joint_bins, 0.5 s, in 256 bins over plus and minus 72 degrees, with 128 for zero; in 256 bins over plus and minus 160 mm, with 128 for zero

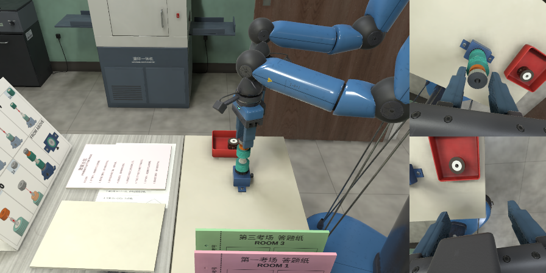R joints -22 12 87 0 -98 -2, 482 -56 171, 0 0 -100, 41 -91 0, 94. L joints -9 6 93 0 -98 -135, 467 153 160, 0 0 -100, 59 -81 0, 38. Torso joints 816. Base. Camera 343 928 746, 24 -77 -60, -95 -30 0

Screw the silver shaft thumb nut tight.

128 128 128 128 128 128 254 128 128 128 128 128 233 103 128 128 128 128
